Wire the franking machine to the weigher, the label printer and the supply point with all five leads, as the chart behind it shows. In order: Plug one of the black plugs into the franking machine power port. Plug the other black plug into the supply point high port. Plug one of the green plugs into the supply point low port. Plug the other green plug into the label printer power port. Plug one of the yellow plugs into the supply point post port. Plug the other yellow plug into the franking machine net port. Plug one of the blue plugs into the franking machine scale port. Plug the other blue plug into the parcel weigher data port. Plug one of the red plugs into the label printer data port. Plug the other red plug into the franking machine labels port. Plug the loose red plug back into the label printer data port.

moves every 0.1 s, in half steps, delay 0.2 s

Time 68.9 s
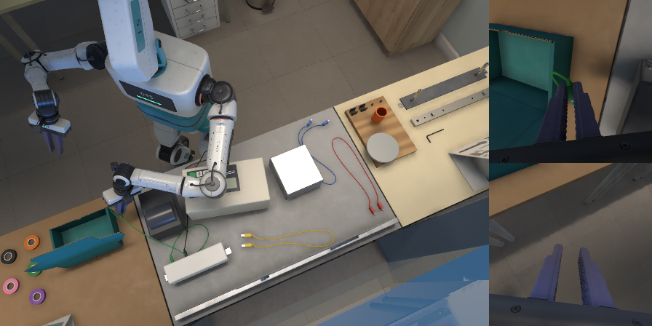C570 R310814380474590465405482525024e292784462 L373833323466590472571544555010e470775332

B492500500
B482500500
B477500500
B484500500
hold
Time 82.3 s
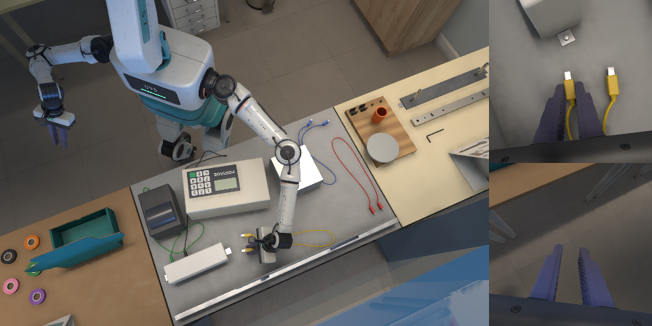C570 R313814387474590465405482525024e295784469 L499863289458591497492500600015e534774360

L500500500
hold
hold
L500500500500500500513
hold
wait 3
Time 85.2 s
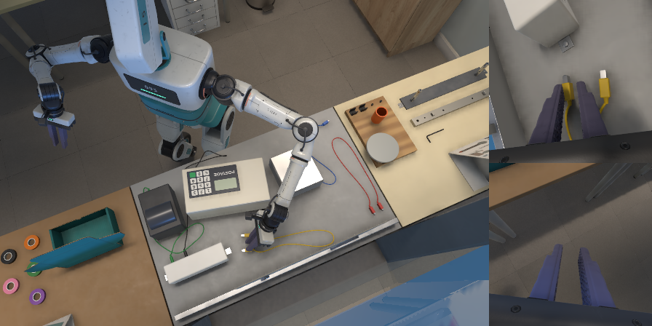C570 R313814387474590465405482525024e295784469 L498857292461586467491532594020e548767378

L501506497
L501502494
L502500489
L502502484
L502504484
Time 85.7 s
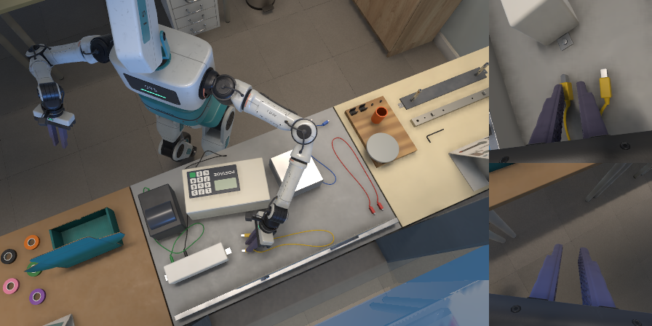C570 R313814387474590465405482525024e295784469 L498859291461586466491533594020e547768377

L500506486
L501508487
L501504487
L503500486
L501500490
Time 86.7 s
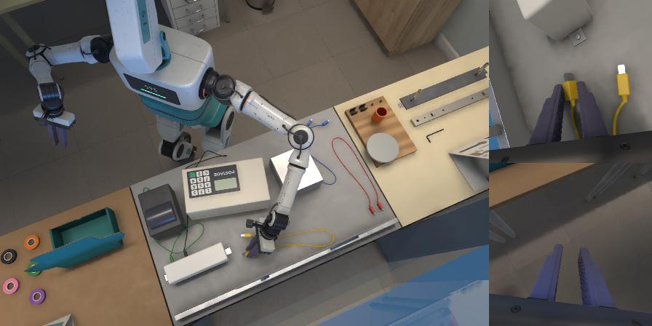C570 R313814387474590465405482525024e295784469 L499860285461586467491532594020e545769373

hold
hold
L503512501513500501500
L501516502526500502500
L502520506530500502500
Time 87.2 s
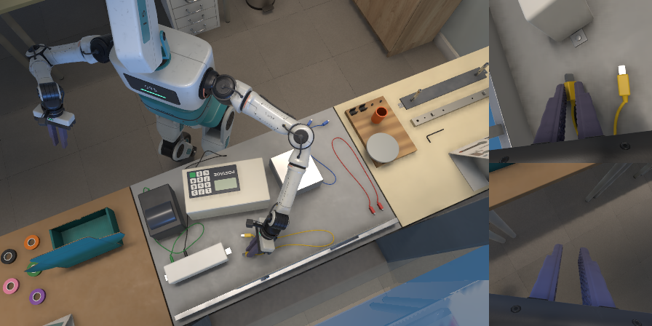C570 R313814387474590465405482525024e295784469 L499859285461586466491533594013e545769373

L502522513532500501500
L500524519532500501500
L500526522532502501486
L500528522523502499500
hold
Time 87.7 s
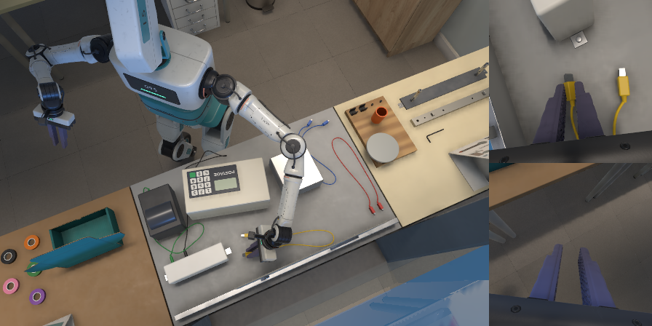C570 R313814387474590465405482525024e295784469 L499859285458590486489510599014e537772364

hold
hold
hold
hold
hold
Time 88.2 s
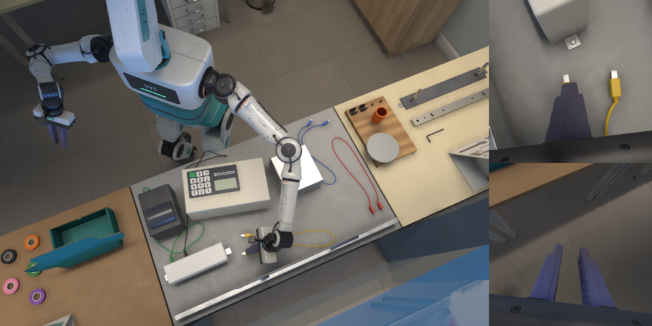C570 R313814388474590465405482525024e295784469 L499859287457590494489502599000e534773361

L501504497500500500500
hold
hold
hold
L500500500
hold
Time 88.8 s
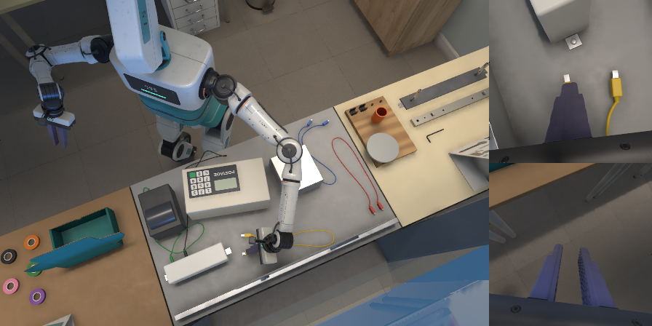C570 R313814387474590465405482525024e295784469 L499859287457590494489502599000e535773361

hold
hold
hold
L500502500500500500526
hold
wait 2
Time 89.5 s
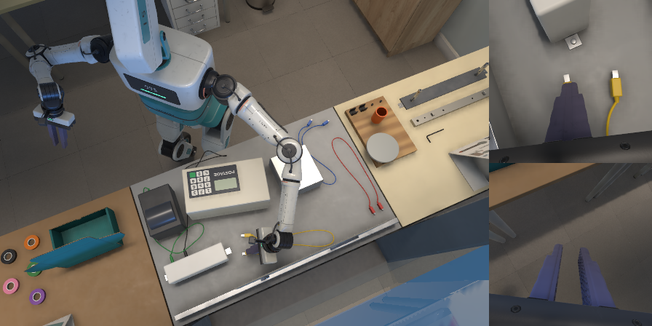C570 R313814387474590465405482525024e295784469 L499859287457590494489502599000e535772361

hold
hold
L499498506502500499500
L498494516
L500484522491502497494
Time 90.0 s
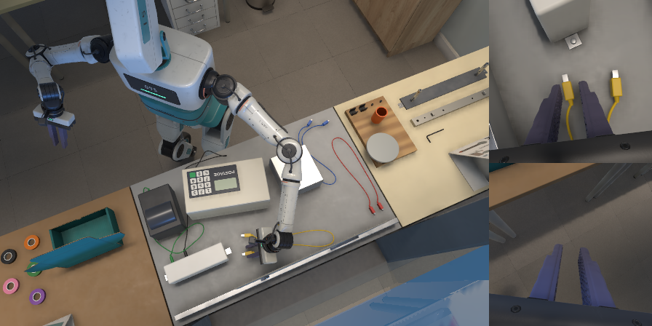C570 R313814387474590465405482525024e295784469 L499859287457590494489501599026e535773361

L500468526475502495500
L502464525463500495500
L502478521462500497500
L498498516472502497500
L497516507486502500500
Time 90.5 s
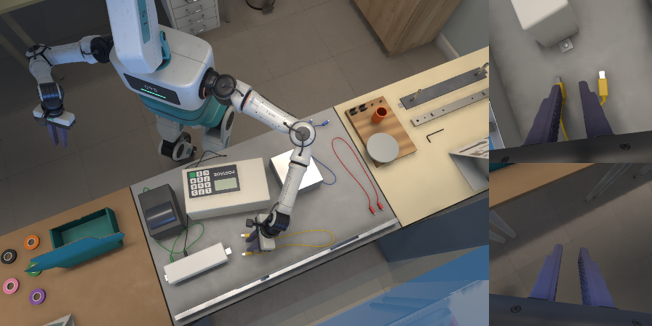C570 R313814387474590465405482525024e295784469 L499853293461589476490522597021e546767374

L498518501
L501512502
hold
hold
hold
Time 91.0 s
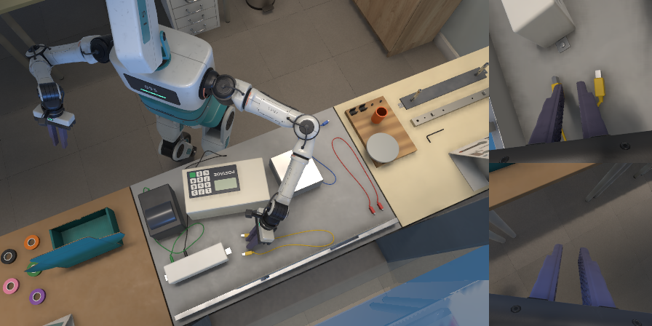C570 R313814387474590465405482525024e295784469 L499855294461586468491531595020e549766380

L497494488500494500500
L495488477498486501500
L496486476498486501500
L498490482497490499500
L499504488
L500518493500498500500
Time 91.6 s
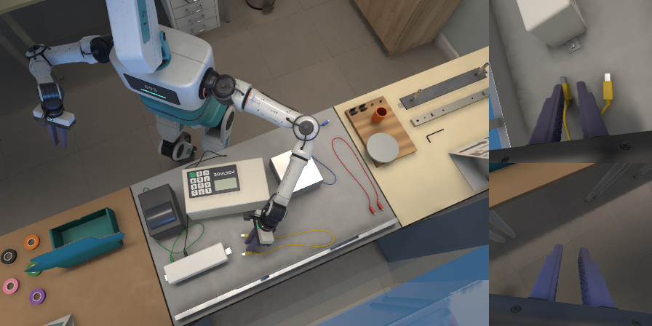C570 R313814387474590465405482525024e295784469 L498853291463586465484532594020e549766379

L502526496
L501524497
L501520497
L501514497
L500510500
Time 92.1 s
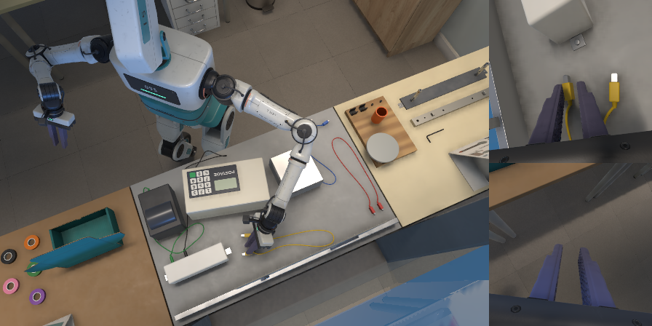C570 R313814387474590465405482525024e295784469 L498857288464586463482532593020e547767377

L500508500
L501504494
L501500487
L502502484
L503506486
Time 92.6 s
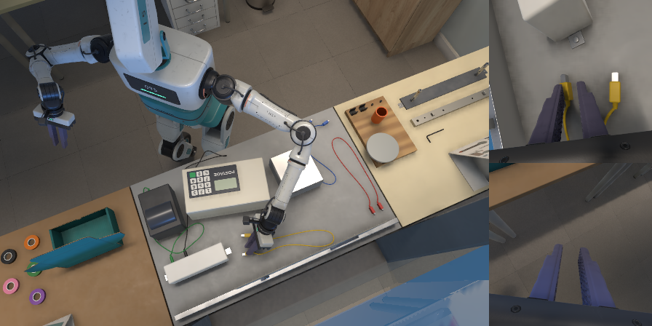C570 R313814387474590465405482525024e295784469 L498860288464586463482532593020e547768375

L503506486
L504508488
L504504488
L503500486
L501500490
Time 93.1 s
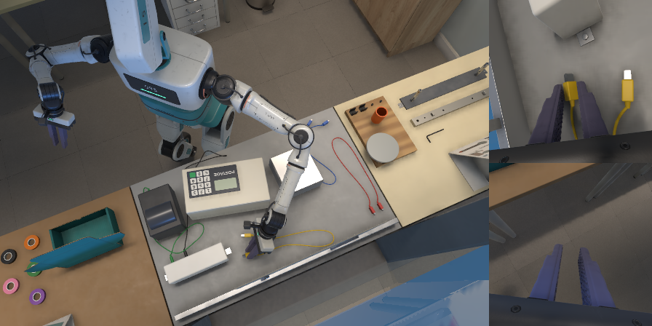C570 R313814387474590465405482525024e295784469 L499860284464586463482532593020e545769373

L501500494
hold
L500500500500500500493
L500500500
L500500500500500500493
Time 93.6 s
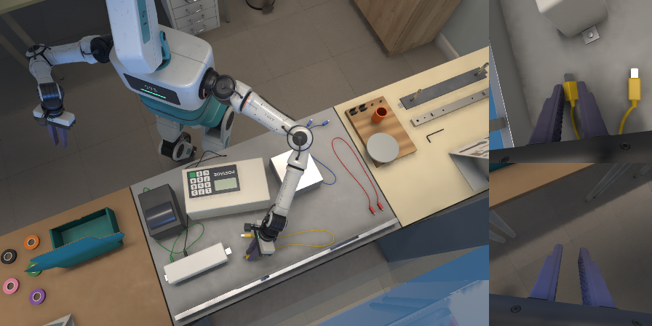C570 R313814387474590465405482525024e295784469 L499860282464586463482532593020e544770372

hold
L500508500503500501500
L503512501513500501500
L502516503524500503500
L502520506529500505500
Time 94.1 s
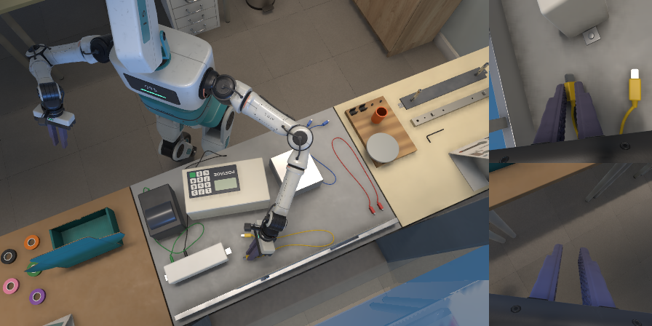C570 R313814387474590465405482525024e295784469 L499859282464586463482532593013e544770371

L502522513531500503500
L500524519531500503500
L498526523531500503486
L500528522523502502500
hold
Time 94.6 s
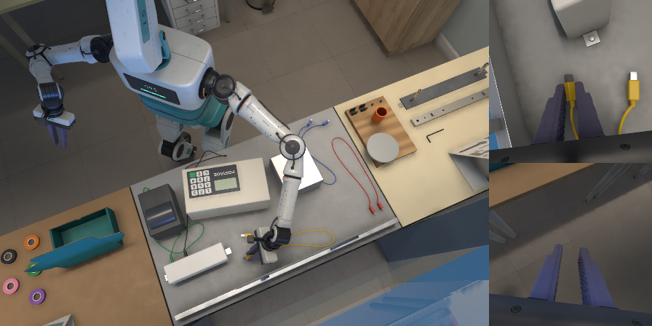C570 R313814387474590465405482525024e295784469 L499859282459590484480508598014e535773361

hold
hold
hold
L503532508505500497500
hold
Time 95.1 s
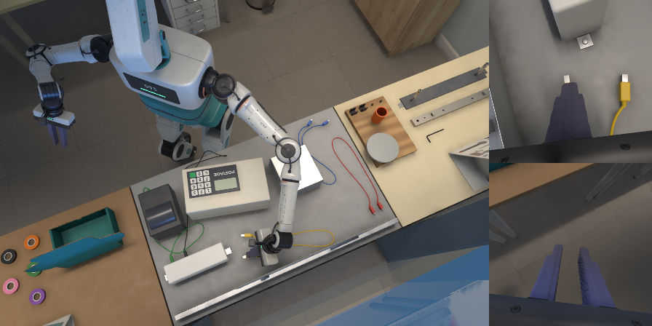C570 R313814388474590465405482525024e295784469 L499859284458590490480502598000e534773361

hold
L501504497500500500500
hold
hold
hold
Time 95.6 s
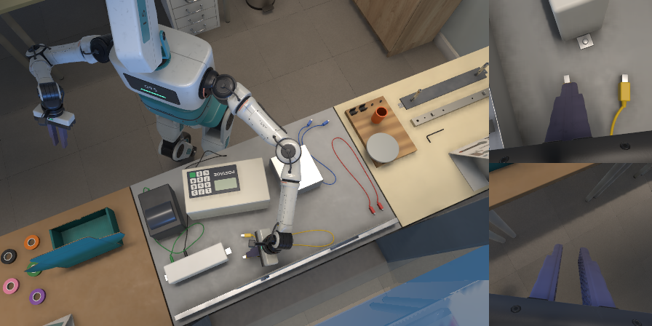C570 R313814387474590465405482525024e295784469 L499859283458590490480501598000e534773361

L500500500
hold
hold
hold
L500502500500500500526
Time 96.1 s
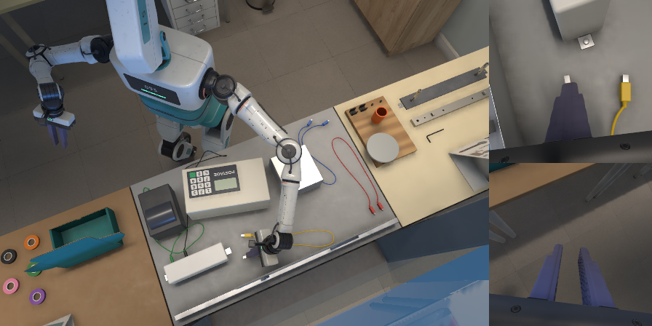C570 R313814387474590465405482525024e295784469 L499859283458590490480501598000e534773361

hold
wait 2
L500500500
L503500508502500499500
L504502521503502498500
L505492526495502496500
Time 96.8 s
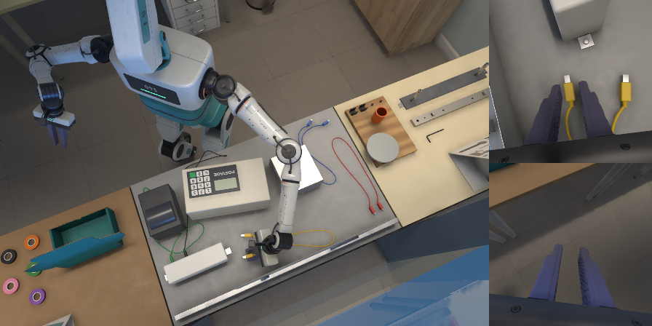C570 R313814387474590465405482525024e295784469 L499859283458590490480501598026e534773361

L505474523482500495494
L504464514468500492500
L498470501457500490500
L495484496458500492500
L493500497465502494500
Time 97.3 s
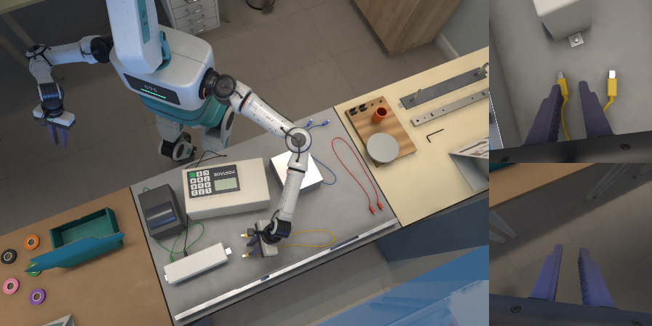C570 R313814387474590465405482525024e295784469 L500854288462590479481514597026e544769371

L496512498476502497500
L497518499
L498516501
hold
hold
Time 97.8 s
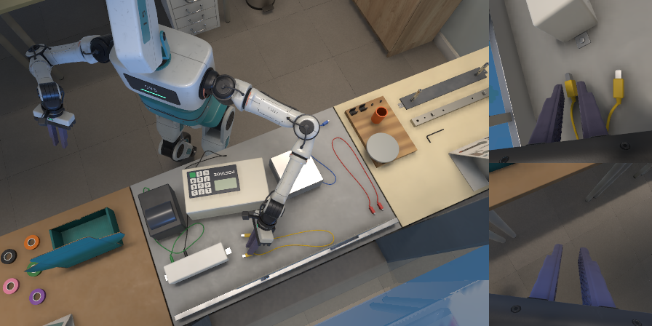C570 R313814387474590465405482525024e295784469 L499855288467583456483541590020e549766380

hold
L498494497498494501500
L497488495497490502500
L497486495497490502500
L496492498498492501500
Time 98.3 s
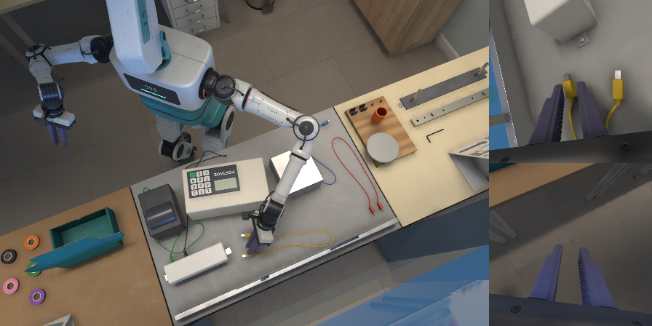C570 R313814387474590465405482525024e295784469 L499855288468583455481541589020e549766380

L498506497
L501518497
L501524497
L501524497
L501520497
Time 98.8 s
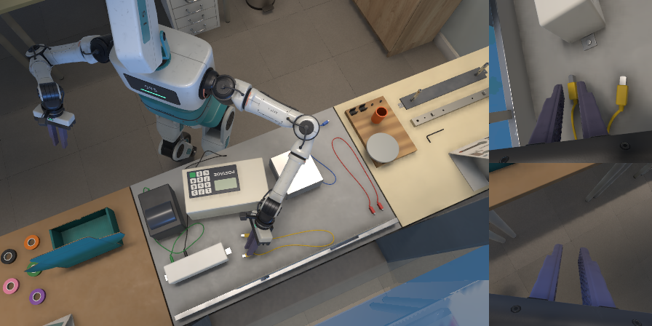C570 R313814387474590465405482525024e295784469 L498855287469582452476542587020e549766380

L501514497
L502512499
L502508499
L501504494
L503504491
